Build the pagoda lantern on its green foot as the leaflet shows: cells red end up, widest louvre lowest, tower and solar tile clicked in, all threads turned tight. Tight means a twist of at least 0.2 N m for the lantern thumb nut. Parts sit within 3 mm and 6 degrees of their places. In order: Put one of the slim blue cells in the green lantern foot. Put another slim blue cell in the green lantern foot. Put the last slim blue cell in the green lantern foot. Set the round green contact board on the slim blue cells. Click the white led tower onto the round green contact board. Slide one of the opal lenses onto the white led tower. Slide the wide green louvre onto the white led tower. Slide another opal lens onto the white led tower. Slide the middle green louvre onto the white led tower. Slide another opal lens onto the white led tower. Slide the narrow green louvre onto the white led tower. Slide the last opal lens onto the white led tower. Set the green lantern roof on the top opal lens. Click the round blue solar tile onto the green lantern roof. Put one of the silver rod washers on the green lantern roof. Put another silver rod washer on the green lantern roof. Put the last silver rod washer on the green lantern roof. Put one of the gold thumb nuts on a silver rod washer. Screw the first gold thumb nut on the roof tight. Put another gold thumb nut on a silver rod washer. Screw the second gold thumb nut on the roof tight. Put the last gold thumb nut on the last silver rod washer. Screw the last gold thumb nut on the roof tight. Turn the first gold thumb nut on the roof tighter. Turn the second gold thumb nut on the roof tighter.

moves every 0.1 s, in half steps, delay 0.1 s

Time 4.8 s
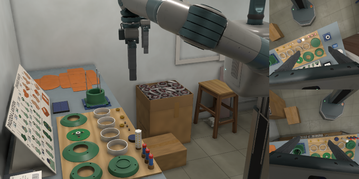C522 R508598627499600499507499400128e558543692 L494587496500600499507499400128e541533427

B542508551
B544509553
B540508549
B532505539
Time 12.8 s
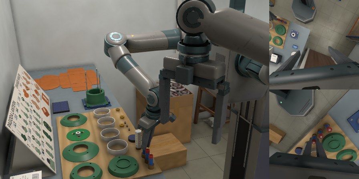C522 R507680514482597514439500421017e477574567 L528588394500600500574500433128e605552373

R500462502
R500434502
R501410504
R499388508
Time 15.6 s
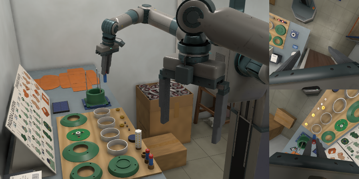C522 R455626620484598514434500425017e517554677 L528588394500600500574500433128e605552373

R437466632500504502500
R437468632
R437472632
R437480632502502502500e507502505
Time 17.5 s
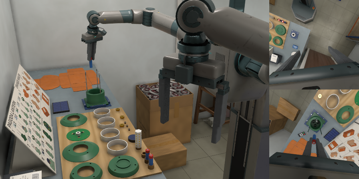C522 R429622672484597515432500427017e523559682 L528588394500600500574500433128e605552373

R504496497
hold
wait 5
R502514500
R502532500
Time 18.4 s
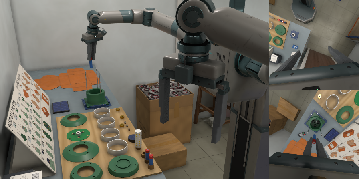C522 R429621672484597515432500427017e523559682 L528588394500600500574500433128e605552373

R502558500
R502576500e498516500
R502598500
R502612500
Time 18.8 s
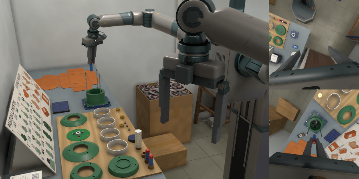C522 R429629672484597516432500427017e523561683 L528588394500600500574500433128e605552373

R502620502
R502624502500498502500
R502624500
R504622499
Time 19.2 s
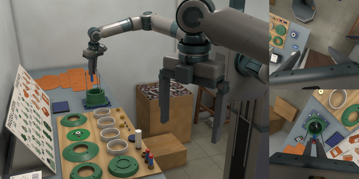C522 R429650672484597516432501427017e520567682 L528588394500600500574500433128e605552373

R504608499
R504592499
R504576499
R504566499
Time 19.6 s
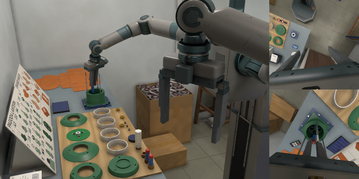C522 R429668672484597516432500426017e517572680 L528588394500600500574500433128e605552373

R502552500
R502540500
R502522500
hold
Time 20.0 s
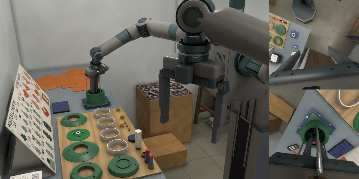C522 R429677672483597516432500427017e515574678 L528588394500600500574500433128e605552373

hold
hold
R502498500500500500510
R502498500500500500508
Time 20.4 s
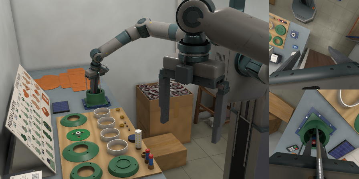C522 R429678672483597516432500427025e515574678 L528588394500600500574500433128e605552373

hold
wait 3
R502480500
R502456500
R502416500
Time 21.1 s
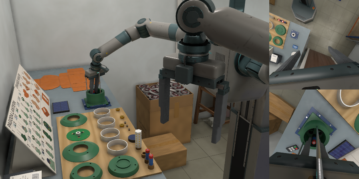C522 R429677672483597516432500426025e516574679 L528588394500600500574500433128e605552373

R504384499
R502360500
R502352500
R502348500
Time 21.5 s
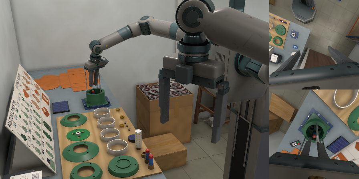C522 R429659672483597516432500426025e521569682 L528588394500600500574500433128e605552373

R504352497
R512368484500502498500
R522394460500504498500
R539432427500506500500
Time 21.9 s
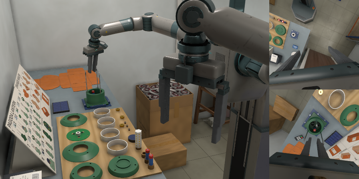C522 R429639671483597515432500427025e523566683 L528588394500600500574500433128e605552373

R552468398500508500500e500484498
R561492379500508500500
R567504367500508498500
R569514365500508498500
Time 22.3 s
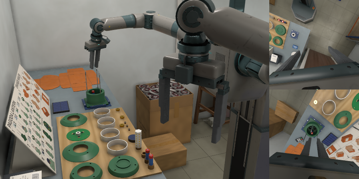C522 R437631655483597516429500429025e524563684 L528588394500600500574500433128e605552373

R569520363500508498500
R569526365500508498500e461488472
R569528365498510498505e451484461
R569530365498510498500e446480456
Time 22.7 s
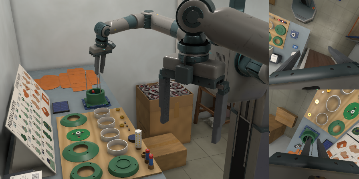C522 R447634633484597518426500433027e519562680 L528588394500600500574500433128e605552373

R571532365498510498500e439480447
R569532365498508498500
R569532365498508498500
R569532367498508498500
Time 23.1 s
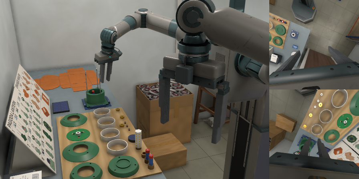C522 R458639612485597518422500437030e508559671 L528588394500600500574500433128e605552373

R569532367498508498500
R569532367498508500500e416492394
R569532367498508500500e416492386
R567532367498510500500e419492375
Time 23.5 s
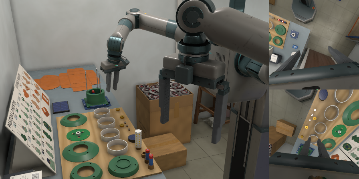C522 R468644590486597519420500440030e495557655 L528588394500600500574500433128e605552373

R567532367498510498500
R567532367498510498500
R570532369500508498500
R568530369498508500500
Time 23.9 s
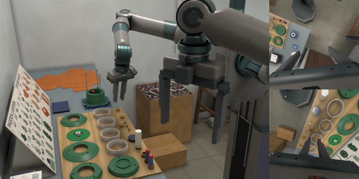C522 R477649571487597519417500445030e486557639 L528588394500600500574500433128e605552373

R568530369498508500500e450520344
R568530369498508500500e460522342
R567530367498508498500e471526337
R568532369498508498500e482532339
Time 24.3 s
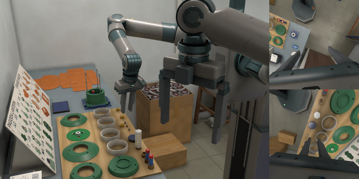C522 R487654550488597520414500448030e477560615 L528588394500600500574500433128e605552373

R568532369498508500500
R568534369498508500500
R568536371498510500500
R567544376498510500500
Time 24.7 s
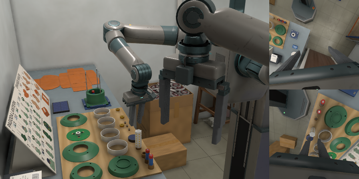C522 R499660526489597521412500453030e474567582 L528588394500600500574500433128e605552373

R562550382498508500500
R551548402498506500500
R537540429
R522524460498504500500
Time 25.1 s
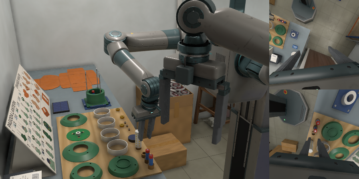C522 R507667509490597521410500457030e477573566 L528588393500600500574500433128e605552373

hold
hold
hold
hold
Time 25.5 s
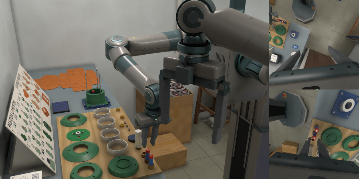C522 R510670504490597521409500459030e478577561 L528588394500600500574500433128e605552373

hold
hold
hold
R501500506
hold
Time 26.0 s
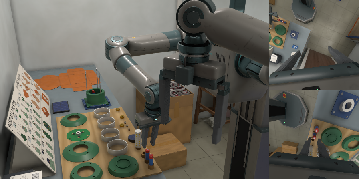C522 R510670504490597521409500459030e478577561 L528588394500600500574500433128e605552373

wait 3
R500498502
hold
hold
R500510502
R500522502
